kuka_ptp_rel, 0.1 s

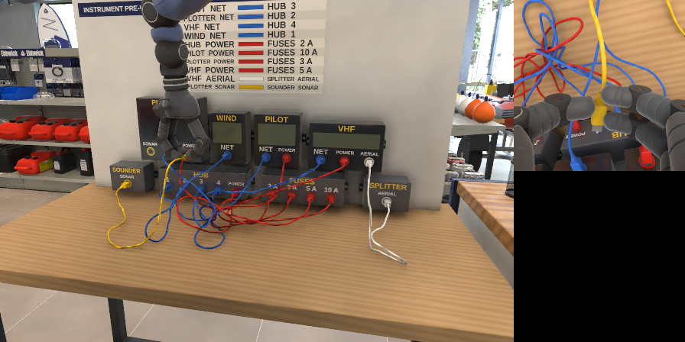R joints 113 27 -118 107 -69 8 93, 760 -105 175, 9 -3 -100, 26 97 -1, 6, tips 0 -16 159, 15 11 160, -15 15 160. Torso joints 732. Base. Camera -102 -538 413, 93 26 -28, 27 -96 0

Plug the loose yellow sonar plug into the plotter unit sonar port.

PTP_REL {A1 -0.12, A2 -2.47, A3 0.34, A4 -1.50, A5 0.39, A6 0.60, A7 -2.21}
GRIP(0.0)
